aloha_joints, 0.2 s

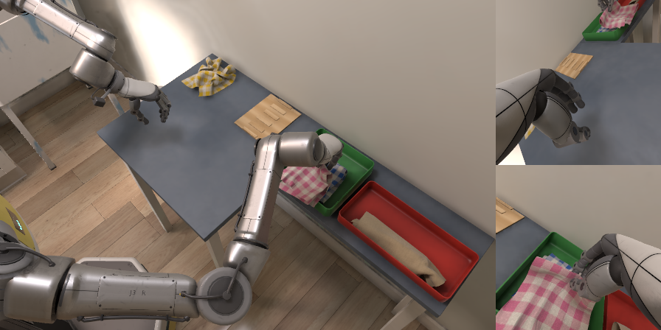R joints 51 53 -39 84 51 -66 35, 794 -373 96, 3 4 -100, 100 1 3, 0, tips 18 48 132, 25 62 135, 6 62 134, -11 59 131. L joints 100 59 -100 113 -111 42 -117, 563 73 123, -3 -7 -100, -89 46 0, 34, tips 14 -26 134, 25 -75 135, 7 -75 135, -11 -76 131. Torso joints 628. Base. Camera 293 -709 968, 34 45 -83, 73 -68 -7
[1.751, 1.024, -1.738, 1.979, -1.938, 0.727, -2.037, 0.32, 0.014, -0.026, 0.134, 0.025, -0.075, 0.135, 0.007, -0.075, 0.135, -0.011, -0.076, 0.131, 0.893, 0.933, -0.685, 1.471, 0.894, -1.143, 0.606, 0.00, 0.018, 0.048, 0.132, 0.025, 0.062, 0.135, 0.006, 0.062, 0.134, -0.011, 0.059, 0.131, 0.628, 0.000, 0.000, 0.000]

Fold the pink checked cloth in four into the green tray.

[1.751, 1.024, -1.738, 1.979, -1.938, 0.727, -2.037, 0.33, 0.014, -0.025, 0.134, 0.025, -0.075, 0.135, 0.007, -0.075, 0.135, -0.011, -0.076, 0.131, 0.915, 0.898, -0.698, 1.397, 0.887, -1.114, 0.577, 0.00, 0.019, 0.061, 0.126, 0.023, 0.051, 0.131, 0.006, 0.058, 0.132, -0.011, 0.058, 0.131, 0.628, 0.000, 0.000, 0.000]
